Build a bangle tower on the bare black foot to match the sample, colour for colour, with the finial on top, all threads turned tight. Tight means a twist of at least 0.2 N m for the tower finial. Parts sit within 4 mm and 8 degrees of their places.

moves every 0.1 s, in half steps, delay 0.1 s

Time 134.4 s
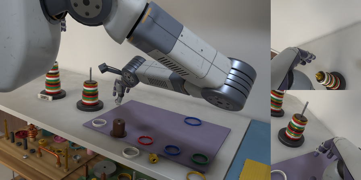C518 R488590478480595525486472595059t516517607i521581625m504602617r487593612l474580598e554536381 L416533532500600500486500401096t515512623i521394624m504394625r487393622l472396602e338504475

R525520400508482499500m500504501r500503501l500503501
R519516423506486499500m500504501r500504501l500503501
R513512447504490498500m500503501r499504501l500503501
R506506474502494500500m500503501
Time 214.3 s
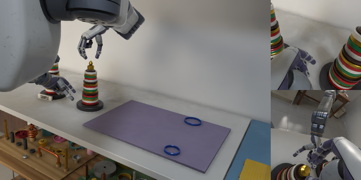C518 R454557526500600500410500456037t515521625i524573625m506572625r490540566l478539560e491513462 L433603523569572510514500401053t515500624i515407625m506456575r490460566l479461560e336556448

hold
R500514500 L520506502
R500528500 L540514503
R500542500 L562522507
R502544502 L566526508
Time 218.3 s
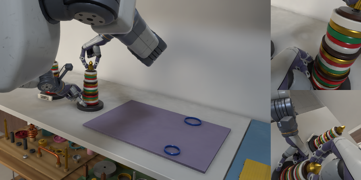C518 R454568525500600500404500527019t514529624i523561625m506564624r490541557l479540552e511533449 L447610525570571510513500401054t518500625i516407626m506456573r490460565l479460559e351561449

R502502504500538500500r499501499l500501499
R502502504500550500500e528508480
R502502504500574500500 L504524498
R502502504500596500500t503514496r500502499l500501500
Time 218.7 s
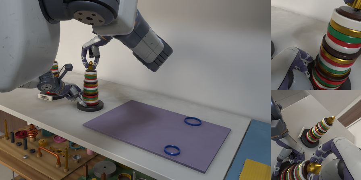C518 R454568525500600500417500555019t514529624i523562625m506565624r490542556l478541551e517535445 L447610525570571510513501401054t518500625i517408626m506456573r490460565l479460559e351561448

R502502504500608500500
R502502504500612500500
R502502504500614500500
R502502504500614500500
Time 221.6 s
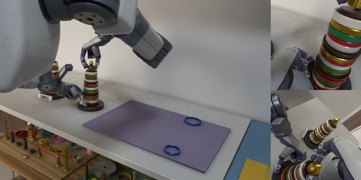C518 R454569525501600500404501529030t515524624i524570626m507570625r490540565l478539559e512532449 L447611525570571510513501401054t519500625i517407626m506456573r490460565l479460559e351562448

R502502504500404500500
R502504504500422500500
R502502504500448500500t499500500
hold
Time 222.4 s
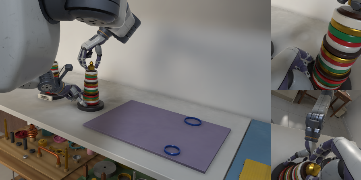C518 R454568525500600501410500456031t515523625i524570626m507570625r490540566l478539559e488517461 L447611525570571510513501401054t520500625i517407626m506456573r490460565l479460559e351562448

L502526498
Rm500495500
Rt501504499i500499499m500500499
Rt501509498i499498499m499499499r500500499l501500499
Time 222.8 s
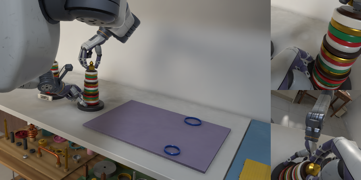C518 R454568525500600501410500456025t515524624i524564625m507565625r490540566l478539559e488516461 L447611525570571510513501401053t520500625i517407626m506456573r490460565l479460559e351562448

Rt501514497i499496499m499497499r500500497l501500497
Rt501515497i499496499m500496499
Rt502515497i499495499m500496499r500500497l501500497
R498502504498504500500i499494499m500496499r500500497l501501498
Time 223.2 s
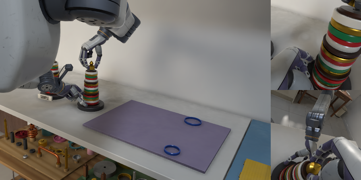C518 R454569525500600501410501456020t514527624i523563625m506563624r490540563l479539556e488516462 L447611525570571510513501401053t520500625i517407626m506456573r490460565l479460559e351562448

R498502504498524500500l501501498
R498502504500548502500i500494498r500500497l500500498
R500504502500576502500i500495498m500498499l500500498e608566453
R500504502500596502500t502513496i499496498r500501497l500500498
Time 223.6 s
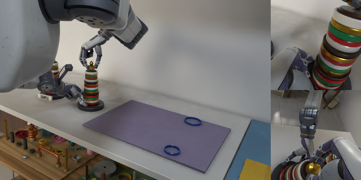C518 R454568526501600500402501483020t514527624i524562625m506562624r490540559l479540553e500524457 L447611525570571510513501401053t520500625i517407626m506456573r490460565l479460559e351562448

R500504502500608502500t502513497l500501498
R498502502500612502500t503513497
R498502502500612502500t503514497i499494499m500497499r500501499l500501499e557544449
R498504502500610502500m500496499l500501499e528548458
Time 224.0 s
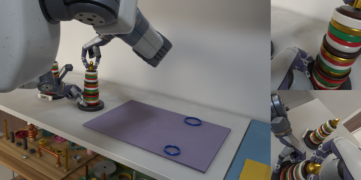C518 R454568526501600500415501553020t513528624i523563625m506563624r490541557l479541552e516534446 L447611525570571510513501401053t520500625i517407626m506456573r490460565l479460559e351562448

R498504502502612502500r499501499
R498504502500614500500t505512497r499501499
R498504502500614500500t505511497r499501499
R498504502500614500500t505509498i500494498r500501499
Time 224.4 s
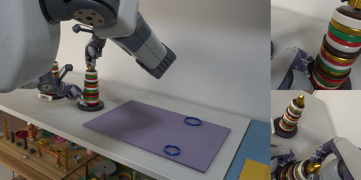C518 R454568526500600500474500597020t513529624i523563626m506564625r490542556l478542551e515540443 L447611525570571510513501401053t520500625i517407626m506456573r490460565l479460559e351562448

R496504502500616500500m500496498
R496504502500614500500t504508498i499494498e419504531
R496502502500598498500
R498502502500574498500t504510498i499493498m500494498
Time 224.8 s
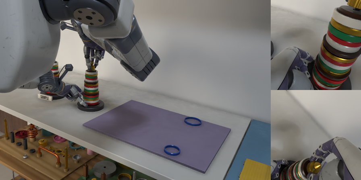C518 R454568526500600500546500589020t514529624i524564625m506565625r490543556l478542551e501542447 L447611525570571510513501401054t520500625i517407626m506456573r490460565l479460559e351562448

R498502502498544498500t504511497i499491497
R498502502498520500500m500493498
hold
hold
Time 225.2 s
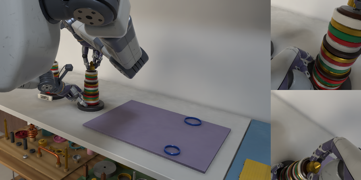C518 R454568525500600500563500578020t515530624i524564625m507565625r490543556l478542551e496542449 L447611525570571510513501401054t520500625i517407626m506456573r490460565l479460559e351562448

R498504504500498500500t503509498i498492498m499494498
R498504504500492500500t501504499i499497499m500498499
R498504504500472500500t500499500i500501500m500501500
R498504504498450500500t500497500i501503500m501503500
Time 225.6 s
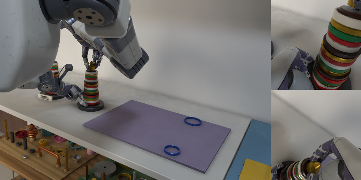C518 R454568525500600501557499582021t515529624i524566625m506565625r490543556l478542551e498542448 L447611525570571510513501401053t520500625i517407626m506456573r490460565l479460559e351562448

R500504504498422500500t500496500i500504500m500504500e568496480
R502504504498400500500
R504504504500390502500
R504502504500388502500t500499500r500499501l500499501
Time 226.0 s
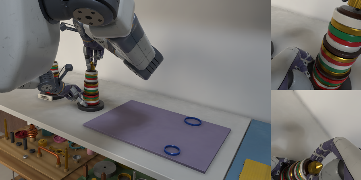C518 R454569525501600500500500600029t515525624i524569626m506569625r490543556l478542551e511541444 L447611525570571510513501401053t520500625i517407626m506456573r490460565l479460559e351562448

R504502504500390502500r500497503 L500526500
R503502506500390502500t500499500r500498506l500499504
R503504506500392502500r500499504
R503502506500392502500r500500503l501499506
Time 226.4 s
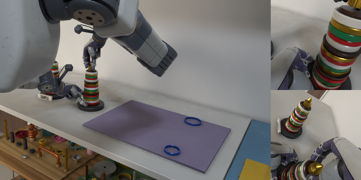C518 R454569525501600500439501580030t514525624i524570626m506569625r490540560l478540553e517538443 L447611525570571510513501401053t520500625i517407626m506456573r490460565l479460559e351562448

R503502506498390502500r500501504
R503502508498390502500l501499504
R501502508500390502500r500500503l500500502
R499504506500394502500l500500501
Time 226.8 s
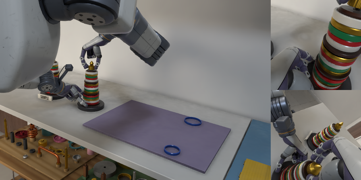C518 R454569526501600500400501510030t514524624i524570626m506569625r490541565l479539559e508529453 L447611525570571510513501401053t520500625i517407626m506456573r490460565l479460559e351562448

R500504504500406500500r500499501
R502504504500424500500r500500501
R502502504500452500500
R502502504498476498500t500501500
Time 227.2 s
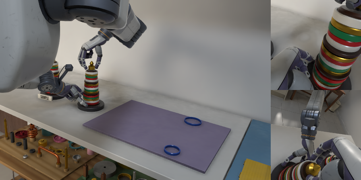C518 R454569525499600501409499459031t515523624i524570626m506569625r490540566l479539559e490518461 L447611525570571510513501401053t520500625i518407626m506456573r490460565l479460559e351562448

hold
hold
R504504504500500500500
hold
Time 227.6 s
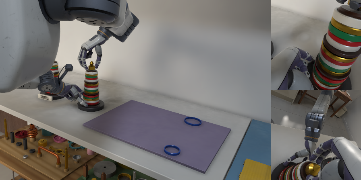C518 R454568525500600500410500456031t515523624i524570626m506569625r490540566l479539559e487516462 L447611525570571510513501401053t520500625i518407626m506456573r490460565l479460559e351562448

Rt501502500
Rt500501500i500494500m500496500
Rt501500500
Rt500499500i500495500m500496500
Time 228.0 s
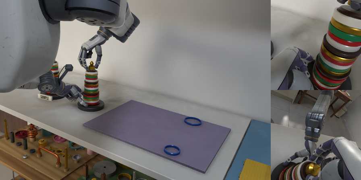C518 R454569525500600500410500456027t515523624i524565626m506566625r490540566l479539559e487516462 L447611525570571510513501401053t520500625i518407626m506456573r490460565l479460559e351562448

Rt500503500i500499500m500501500
Rt500509498i499497499m500498499r500500498l500500499
Rt501514497i499495498m500496498r500500497l501500497
Rt501516496i499494498m500494498r500500497
Rr500500497l501501497
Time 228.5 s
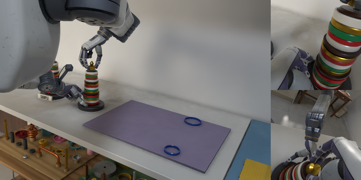C518 R454569525500600500410500456022t515526624i523562625m506564624r490540564l479539558e488516462 L447611525570571510513501401053t520500625i518407626m506456573r490460565l479460559e351562448

R498502504500506500500r500500497
R498502504500526500500r500500497l500500498
R498502504500550500500r500500497l500500498
R500504504500576502500t502514497l500500498e602562455
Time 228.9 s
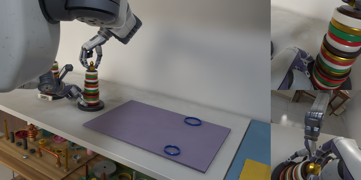C518 R454569526501600500406501465020t514527624i523562625m506563624r490540560l479540555e495521459 L447611525570571510513501401053t520500625i518407626m506456573r490460565l479460559e351562448

R500504504500594502500r500501497l500501498
R500502502500606502500
R498502502500610502500
R498504502500610502500i499494499r499501499l500501499e557542451
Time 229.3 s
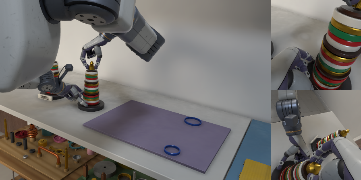C518 R454569526501600500404501528020t513528624i523562625m506564624r490541557l479541552e514532448 L447611525570571510513501401053t520500625i518407626m506456573r490460565l479460559e351562448

R498504502500610502500e528546460
R498504502500612500500t505512497i499494498m500495498r500501499l500501499
R498504502500614500500
R498504504500614500500
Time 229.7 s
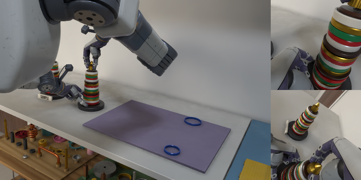C518 R454569526500600500448500586020t512529624i524562625m506565624r490542556l478542551e517539443 L447611525570571510513501401053t520500625i518407626m506456573r490460565l479460559e351562448

R498504504500614500500
R498504502500614498500
R498502502498614498500e419504531
R498502502498596498500t505510498i499492498m499493498r499501499
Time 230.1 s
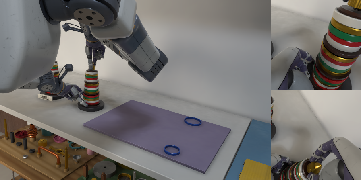C518 R454569526499600500513500599020t513529624i524563625m506565624r490542556l478542551e509543444 L447611525570571510513501401053t520500625i518407626m506456573r490460565l479460559e351562448

R498502502498574498500
R498502502498546498500
hold
hold
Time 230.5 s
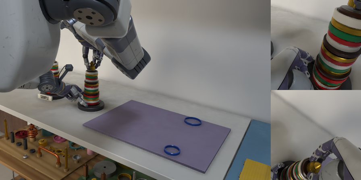C518 R454569526500600501562500578019t515530624i524564626m505565625r490543556l478542551e496542449 L447611525570571510513501401053t520500625i518407626m506456573r490460565l479460559e351562448

hold
R498504502498498500500t502505498i499494498m500496498
R498504504498492500500t500501500i500499500m500499500
R498504504498472500500t500498500i500502500m500502500
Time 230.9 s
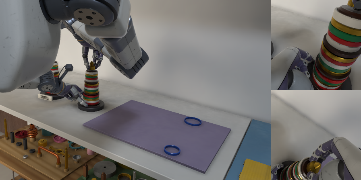C518 R454569526500600501562500578019t516530624i524564626m505565625r490543556l478542551e496542449 L447611525570571510513501401053t520500625i518407626m506456573r490460565l479460559e351562448

R500504504498450498500t500496500i500504500m500504500
R500506504498422498500t500496500i500504500e568494480
R502506504498402500500m500502500
R504504504498390500500i500503500m500501500r500500501
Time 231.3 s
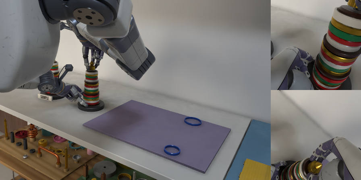C518 R454569526501600500528500596027t515526624i525568626m505569625r490543556l478542551e507541446 L447611525570571510513501401053t520500625i518407626m506456573r490460565l479460559e351562448

R506502505500386502500t500499500m501499500r500499502l500500503
R504502504500388502500t500499500m501499500r500498506l501498505
R503502506500390502500i499500500r500499504l501497506
R503502506500392502500m500501501r500499507
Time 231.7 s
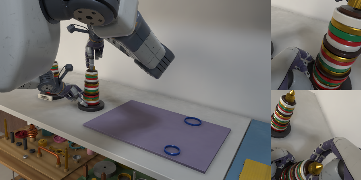C518 R454569525501600500455501589030t515525624i525570626m506569625r490541560l478541555e517537443 L447611525570571510513501401053t520499625i518407626m506456573r490460565l479460559e351562448

R505502508500392502500l500500502
R503502506500390502500t500499500r500499503l500500502
R501502506500388502500r500500502
R501502506500390502500
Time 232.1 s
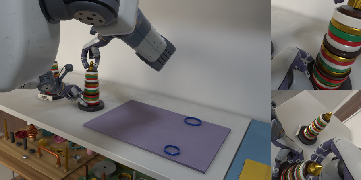C518 R454569525501600500407501536031t515524624i524570626m506570626r490540565l478539559e512531449 L447611525570571510513501401053t520499625i518407626m506456573r490460565l479460559e351562448

R501502506500394500500
R499502506500408500500
R499502506498424500500
R502504504498452498500
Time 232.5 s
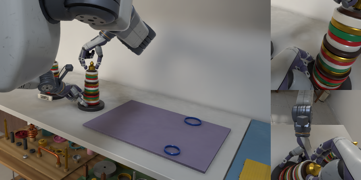C518 R454569526499600501403500477031t515523624i524570626m506570626r490540566l478539559e498523458 L447611525570571510513501401053t521499625i518407626m506456573r490460565l479460559e351562448

R502504502500476498500
hold
R504504504 L500526500
Rt499502501
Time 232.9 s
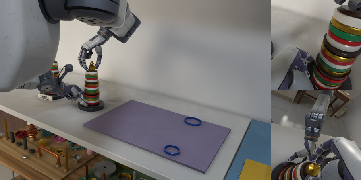C518 R454569525499600501410500456032t516522624i524570626m506570626r490540566l478539559e488517461 L447611525570571510513501401053t521499625i518407626m506456573r490460565l479460559e351562448

hold
hold
R501504506498500500500t499504500i500498500m500498500
Rt500503499i500494500m500494500
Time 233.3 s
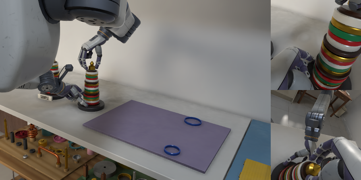C518 R454569525500600501410500456032t515523625i524570626m506570626r490540566l478539559e488517461 L447611525570571510513501401053t521499625i518407626m506456573r490460565l479460559e351562448

hold
Rt500506499i500499500m500499500
Rt500511498i500499499m500500499r500500499l501500499
Rt501515497i499497499m500497498r500500497l501500497
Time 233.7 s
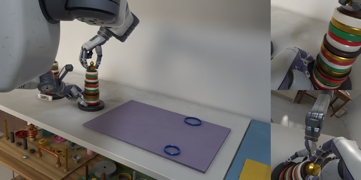C518 R454569526500600500410500456026t515524625i524565626m506566626r490540566l478539559e487516462 L447611525570571510513501401053t521499625i518407626m506456573r490460565l479460559e351562448

R500502504t501517495i499495498m500495497
Rt501516496r500500497l501500497
Rt501516496i500496499m500496499r500500497
R496502504500514500500l500501498
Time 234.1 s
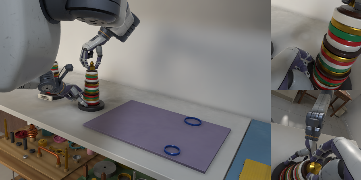C518 R455569526500600500410500456020t515528624i523563624m506563624r490540563l479539556e487516462 L447611525570571510514501401053t521500625i518407626m506456573r490460565l479460559e351562448

R496502504500536500500r500500497l500500498
R498502502500564502500i499497499l500500498
R498502502500586502500r500501497l500501498e609566449
R498502502500588502500l500501498
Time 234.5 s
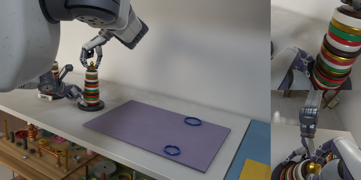C518 R455569526501600500403501476020t515528624i523562624m506563624r490540560l479540554e497523458 L447611525570571511514501401053t521500625i518407626m506456573r490460565l479460559e351562448

R496502502500570502500r500501498
R496502504500550502500t503515496r500501498l500501499
R496502504500540502500i500497499
R496502504500538502500
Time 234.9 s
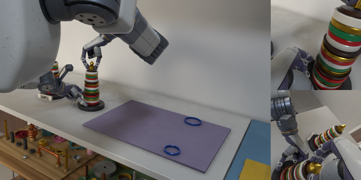C518 R455569526501600500403501524020t513528624i523563624m506564625r490541557l478541552e511531450 L447611525570571510514501401053t521500625i518407626m506456573r490460565l479460559e351562448

R498502504500538502500r500502499
R498502502500548502500
R496502502500572500500e518528474
R496502502500594500500
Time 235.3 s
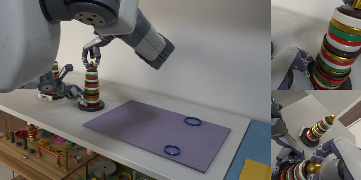C518 R455569526500600500413500549020t514528624i523563624m506564625r490543556l478542551e516533446 L447611525570571510514501401053t521500625i518407626m506456573r490460565l479460559e351562448

R498502502500608500500e496536480
R498502504500614500500t505514496m500494497
R498502504500616500500
R498502504500616500500
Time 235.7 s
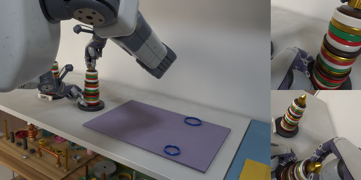C518 R455569526500600500472501596019t515530624i524564625m506566625r490543556l478542551e514541443 L447611525570571510514501401053t521500625i518407626m506456573r490460565l479460559e351562448

R498502504500614500500e429510528
R498502504500610500500t502511497i499494499m500492498
R498502504500590498500e431494530
R498502504500564498500
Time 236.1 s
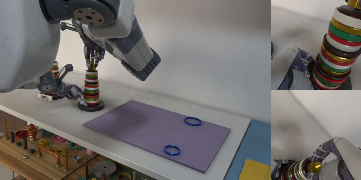C518 R454569526499600500544501590019t516531624i524564625m506566625r490543556l478542551e500542448 L447611525570571510513501401053t521500625i518407626m506456573r490460565l479460559e351562448

R500502502500534498500m499491496
R500502502
hold
hold
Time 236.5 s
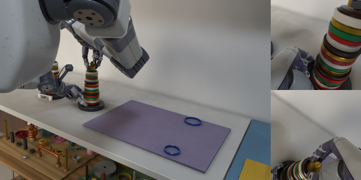C518 R454569526500600501562499578019t516531624i524564625m506566625r490543556l478542551e496542449 L447611525570571510513501401053t521500625i518407626m506456573r490460565l479460559e351562448

R500502502498498500500t501507498i499496499m500494498
R500502504498492500500t500502500i500499500m500499500
R500502504500474500500t500498500i500501500m500501500
R500504502500450500500t500496500i500504500m500503500
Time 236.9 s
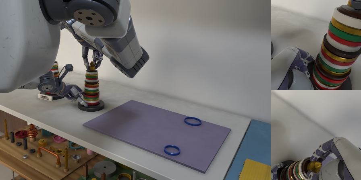C518 R454569526500600500559500580020t516530624i524565626m506567625r490543556l478542551e498542449 L447611525570571510513501401053t521500625i518407626m506456573r490460565l479460559e351562448

R502504502500422500500m500503500
R504504504498402500500
R504504504498390502500m500501500e580482475
R504504504500386502500
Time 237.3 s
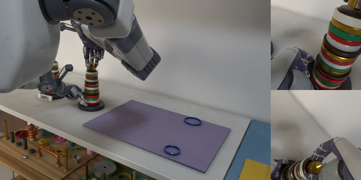C518 R454569526501600500509500600027t516527624i524569625m505570625r490543556l478542551e511541444 L447611525570571510513501401053t521499625i518407626m506456573r490460565l479460559e351562448

R504502504500390502500t499498500i500501500m500499500r500499502l500499503
R501502506500392502500t499497500m501499500r500498506
R501500508500394502500r500498504l501498506
R503502508500392504500r500497504
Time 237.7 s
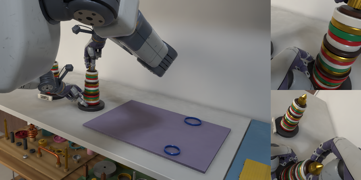C518 R454569525502600500447501585029t516526624i524570625m506570625r490542558l478541553e518537443 L448611525570571510513501401053t521499625i518406626m506456573r490460565l479460559e351562448

R503502506500392502500r500498504l500500503
R501502506498390502500l500500502
R499502506498390502500
R499502506500394502500r500501502
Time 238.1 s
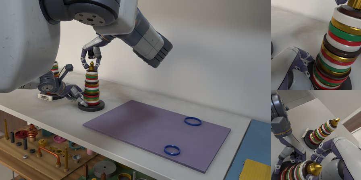C518 R454569526501600500402501518030t515524624i524570625m506569625r490539564l478540558e508529453 L448611525570571510513501401053t521499625i518406626m506456573r490460565l479460559e351562448

R500502504500408500500l500500501
R502502504500424500500
R502502504500450500500t499501500
R502504504500476498500
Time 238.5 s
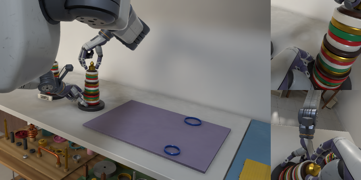C518 R454569526499600500408499461032t516523624i524570625m506569625r490540566l478539559e490517461 L448611525570571510513501401053t521499625i518406626m506456573r490460565l479460559e351562448

R502504504t498502500
hold
hold
R501504506498500500500t500503500
